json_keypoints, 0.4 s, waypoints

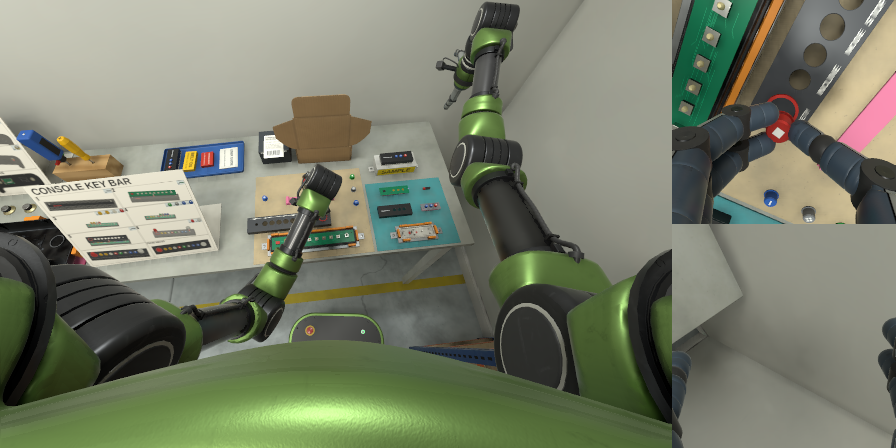R 859 -358 308, 70 -12 -71, 70 -12 71, 126, tips 0 -75 146, 12 74 147, -12 74 147. L 508 68 81, -5 -4 -100, 85 53 -6, 7, tips 0 11 145, 12 -12 147, -12 -13 146. Camera 97 0 835, 43 1 -90, 2 -100 0
{"right": {"points": [775.0, -343.2, 392.3, 807.9, -348.6, 255.8, 909.5, -366.7, 359.3], "thumb": [0.0, -74.9, 145.6], "index": [11.5, 73.7, 146.7], "middle": [-11.5, 73.7, 146.7]}, "left": {"points": [513.7, 73.1, 201.1, 519.3, 75.0, 80.5, 496.6, 60.8, 82.2], "thumb": [0.0, 11.5, 144.6], "index": [11.5, -12.2, 146.8], "middle": [-11.5, -12.6, 146.3]}}

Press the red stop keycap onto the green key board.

{"right": {"points": [774.8, -342.6, 392.1, 807.7, -348.1, 255.6, 909.3, -366.1, 359.1], "thumb": [0.0, -74.8, 145.6], "index": [11.5, 73.6, 146.8], "middle": [-11.5, 73.6, 146.8]}, "left": {"points": [434.7, 106.5, 188.6, 434.5, 106.5, 68.1, 418.7, 94.4, 69.8], "thumb": [0.0, -1.7, 139.4], "index": [11.5, -0.2, 141.8], "middle": [-11.5, -3.6, 142.6]}}
